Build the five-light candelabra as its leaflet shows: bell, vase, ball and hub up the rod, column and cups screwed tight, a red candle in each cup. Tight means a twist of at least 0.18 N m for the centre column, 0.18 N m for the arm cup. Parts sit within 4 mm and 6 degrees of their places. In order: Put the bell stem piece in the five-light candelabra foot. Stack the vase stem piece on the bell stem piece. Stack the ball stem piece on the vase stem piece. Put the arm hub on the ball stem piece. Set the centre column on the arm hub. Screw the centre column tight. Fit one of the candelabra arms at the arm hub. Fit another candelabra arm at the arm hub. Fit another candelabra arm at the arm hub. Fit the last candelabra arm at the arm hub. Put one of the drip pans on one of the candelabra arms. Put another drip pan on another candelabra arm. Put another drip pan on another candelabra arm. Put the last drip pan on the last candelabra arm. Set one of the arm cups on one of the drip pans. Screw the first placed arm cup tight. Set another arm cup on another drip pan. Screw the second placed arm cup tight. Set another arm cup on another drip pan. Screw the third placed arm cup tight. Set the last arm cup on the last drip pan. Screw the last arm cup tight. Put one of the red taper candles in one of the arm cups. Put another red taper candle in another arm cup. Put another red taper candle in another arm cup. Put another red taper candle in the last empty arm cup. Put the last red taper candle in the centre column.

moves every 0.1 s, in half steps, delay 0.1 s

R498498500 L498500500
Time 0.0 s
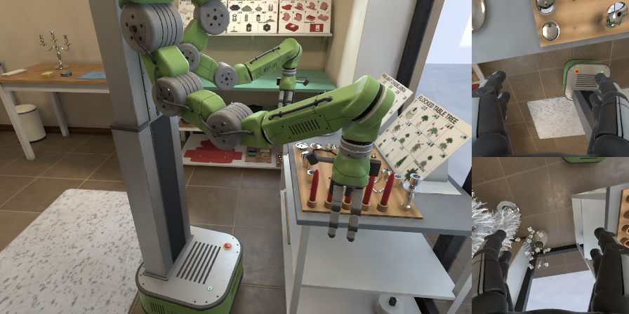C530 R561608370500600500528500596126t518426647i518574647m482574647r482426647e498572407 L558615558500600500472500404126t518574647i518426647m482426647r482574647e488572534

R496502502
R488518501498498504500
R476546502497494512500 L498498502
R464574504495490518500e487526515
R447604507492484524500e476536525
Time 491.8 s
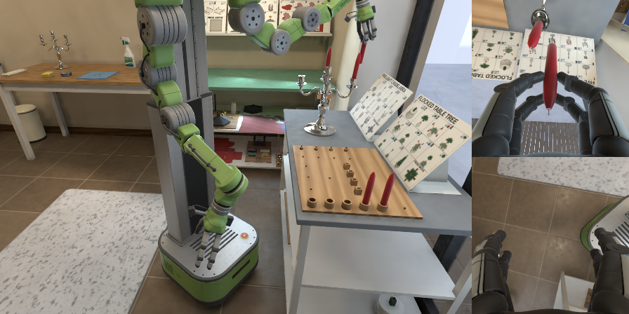C530 R475679409462592487485508599126t518426647i518574647m482574647r482426647e451593471 L657548616535594500501500600016t519516647i518484647m482490645r482510644e574525584

L393504547500498502500t500491497i500513495m500504498r500495499
L396504551t500490496i500514494m500505498r500495498
L400506560t500489496i500515494m500505499r500495498
L407508568
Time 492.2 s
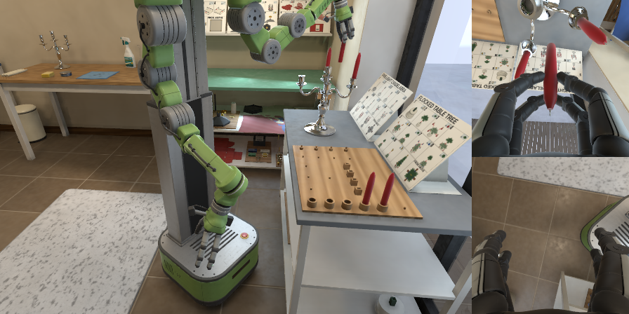C530 R475679409462592487485508599126t518426647i518574647m482574647r482426647e451593471 L636549627535593501499499600015t519515647i518485647m482493643r482507644e560530588

L415508577500498502500
L426508585
L434508590t500491497i500513495m500501499r500498499
L449506581t500494498i500509497m500497501r500502501
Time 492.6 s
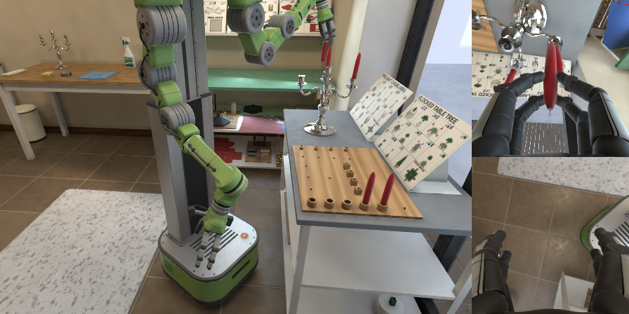C530 R475679409462592487485508599126t518426647i518574647m482574647r482426647e451593471 L619551643535594501498499600015t519515647i518485647m482494643r482507643e551532594

L464504566t500493497i500510496m500499500r500501500
L482500537t500491497i500511496m500501500r500499500
L493498512t500490496i500513495m500503498r500497498
Lt500494498i500509497m500499501r500501501
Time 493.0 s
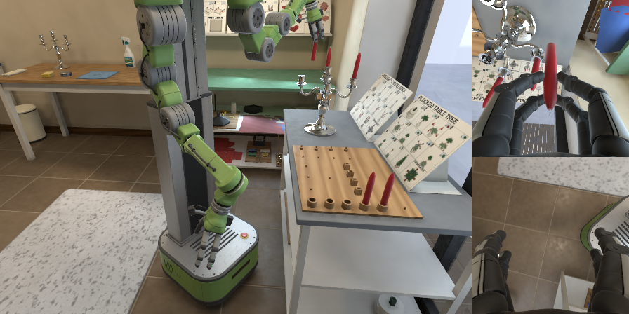C530 R475678409463592487485508599126t518426647i518574647m482574647r482426647e451593471 L611552657534594500499500600015t519515647i518484647m482493644r482508644e548530602

Lt500495498i500507497m500497501r500503501
hold
hold
L494498498
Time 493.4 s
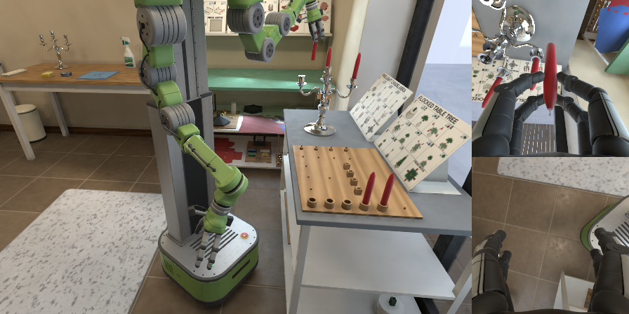C530 R475679409462592487485508599126t518426647i518574647m482574647r482426647e451593471 L611552657534594501498499600016t519515647i518484647m482491644r482510644e548530602

hold
L494498498
hold
hold
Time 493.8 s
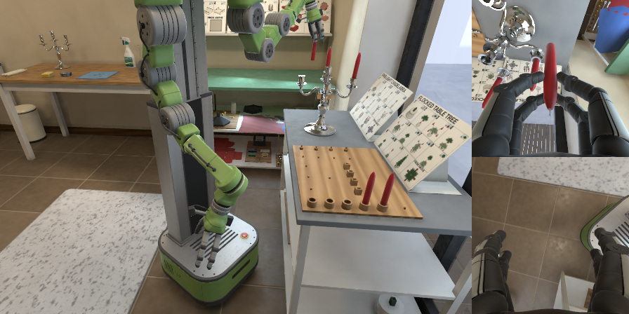C530 R475679409462592487485508599126t518426647i518574647m482574647r482426647e451593471 L611552657534594501498499600016t519515647i518484647m482490645r482510645e548530602

hold
B501496500
B503486500
B507471500
